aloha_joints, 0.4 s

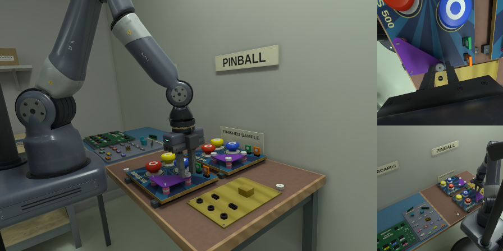R joints 37 38 108 0 34 -130, 350 -219 51, 0 0 -100, 100 5 0, 27. Torso joints 495. Base. Camera 12 -725 312, 56 80 -21, 80 -59 -9
[0.648, 0.665, 1.885, 0.002, 0.596, -2.274, 0.25, 0.495, 0.000, 0.000, 0.000]

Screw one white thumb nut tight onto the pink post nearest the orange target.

[0.650, 0.662, 1.890, 0.004, 0.589, -2.613, 0.01, 0.495, 0.000, 0.000, 0.000]
